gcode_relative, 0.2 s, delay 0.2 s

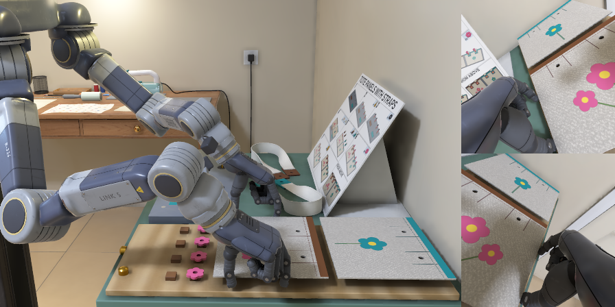R 576 -426 36, 2 11 -99, 100 0 2, 47, tips 16 5 125, 15 89 125, 6 44 74, -10 40 66, -22 39 59. L 575 -177 37, 3 -10 -99, -100 -1 -3, 47, tips 15 -4 125, 15 -89 126, 7 -44 74, -10 -41 66, -22 -39 60. Base. Camera 570 -1115 473, -5 95 -30, 100 5 -1

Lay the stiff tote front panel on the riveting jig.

T1 G91 G1 X-0.1 Y1.7 Z0.8 A0.0 B0.0 C0.0 S47.1
T2 G91 G1 X0.1 Y-1.5 Z0.8 A0.0 B0.0 C0.0 S45.5
T2 M100 (thumb) -0.3 -1.0 -0.1
T2 M100 (index) -0.3 2.2 0.0
